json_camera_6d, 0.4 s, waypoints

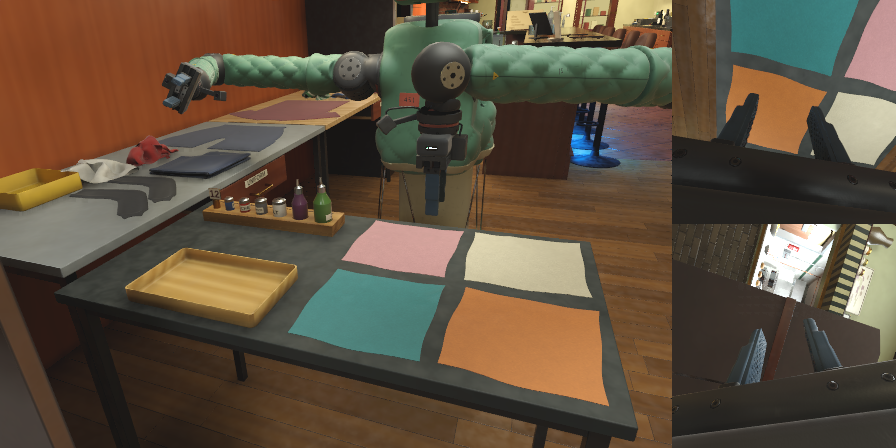R -362 -292 996, 7 39 -92, 49 -82 -30, 42. L 170 -39 763, 5 91 41, 37 -40 84, 54. Base. Camera 525, -5 -91 -41
{"right": {"position": [-0.362, -0.292, 0.996], "rotation": [0.869, 0.428, 0.248, 0.489, -0.818, -0.304], "gripper": 0.042}, "left": {"position": [0.170, -0.039, 0.763], "rotation": [-0.929, -0.106, 0.355, 0.366, -0.398, 0.841], "gripper": 0.054}, "base": [0.000, 0.000, 0.000]}

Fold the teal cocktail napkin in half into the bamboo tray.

{"right": {"position": [-0.371, -0.255, 0.986], "rotation": [0.967, 0.255, 0.016, 0.237, -0.871, -0.431], "gripper": 0.042}, "left": {"position": [0.169, -0.039, 0.764], "rotation": [-0.929, -0.105, 0.355, 0.366, -0.399, 0.841], "gripper": 0.054}, "base": [0.000, 0.000, 0.000]}
